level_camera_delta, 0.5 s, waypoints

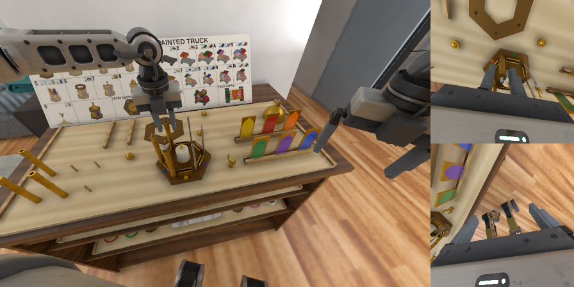R 265 234 189, 0 100 0, 87 0 -50, 110. L -145 301 363, 0 100 0, 98 0 22, 30. Base. Head 12 46. Camera 428, 0 72 70, 100 0 0

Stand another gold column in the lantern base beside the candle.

L488417493500500500500 B500500500 E500500
